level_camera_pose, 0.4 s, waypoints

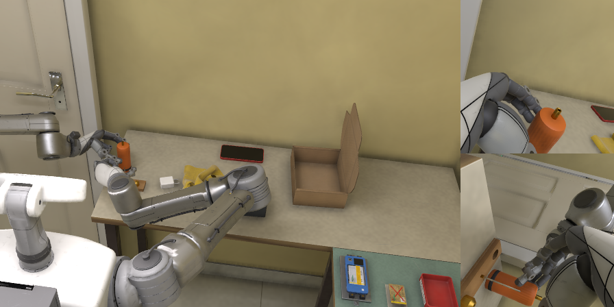R -272 1143 1236, 27 39 88, -96 0 29, 68, tips 12 8 134, 25 95 136, 6 89 134, -11 43 71. L -285 1169 1341, 86 51 -7, -8 0 -100, 54, tips 13 -16 134, 26 -86 136, 7 -86 136, -11 -44 71. Base. Camera 1241, 4 65 76, 100 -6 0
R432786559527539588404500529068t500500500i500500500m500500500r500500500 L429792585586551493492500400054t500500500i500500500m500500500r500500500 B500500500

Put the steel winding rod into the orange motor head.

R432786559527539588404500529073t497482499i491517498m500458450
